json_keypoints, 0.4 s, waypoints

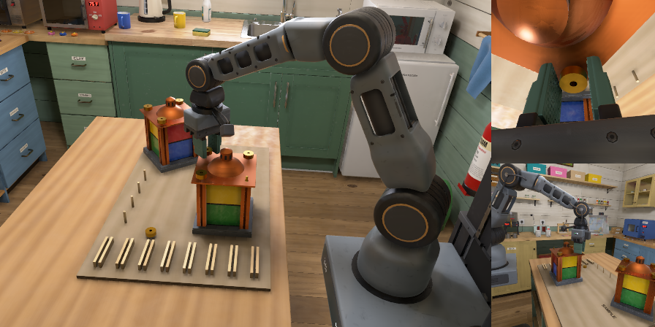R 464 -242 177, 0 0 -100, 74 67 0, 28. Base. Camera 363 598 649, 1 -86 -52, -100 -4 5
{"arm": {"points": [464.0, -242.4, 296.7, 446.4, -258.5, 176.6, 482.1, -225.9, 176.7]}, "base": [0.0, 0.0, 0.000]}

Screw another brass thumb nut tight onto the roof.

{"arm": {"points": [464.0, -242.2, 296.7, 456.9, -249.0, 176.6, 471.7, -235.1, 176.7]}}
